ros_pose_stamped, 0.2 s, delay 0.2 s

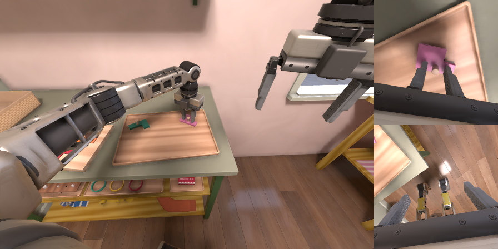R 391 -99 1093, 0 0 -100, 0 -100 0, 110. L 577 169 850, 0 0 -100, -17 -98 0, 34. Base. Camera 119 26 1252, 70 23 -68, 31 -95 0
right_pose: {position: {x: 0.3909, y: -0.0992, z: 1.0934}, orientation: {x: -1.000, y: 0.001, z: 0.000, w: 0.000}}
right_gripper: {position: 0.1100}
left_pose: {position: {x: 0.5768, y: 0.1693, z: 0.8499}, orientation: {x: -0.996, y: 0.087, z: 0.000, w: 0.001}}
left_gripper: {position: 0.0337}
base: {forward: 0.0000, left: 0.0000, turn_left: 0.000}

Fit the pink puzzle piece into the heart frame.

left_pose: {position: {x: 0.5767, y: 0.1698, z: 0.8549}, orientation: {x: -0.996, y: 0.087, z: 0.000, w: 0.001}}
left_gripper: {position: 0.0097}
